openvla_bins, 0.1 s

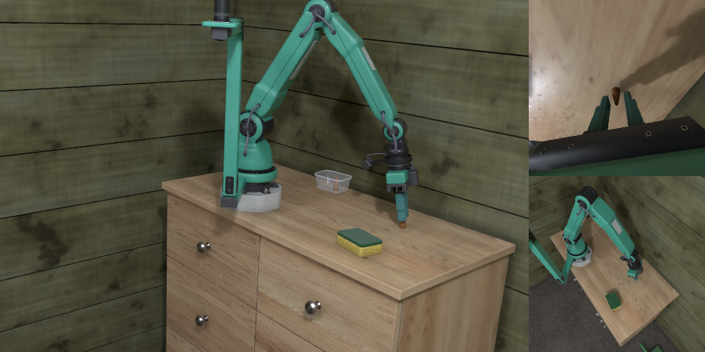R 353 97 1625, 14 97 20, 36 -24 90, 25. Camera 553, 5 -96 -27

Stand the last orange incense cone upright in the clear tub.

128 129 128 128 128 128 58
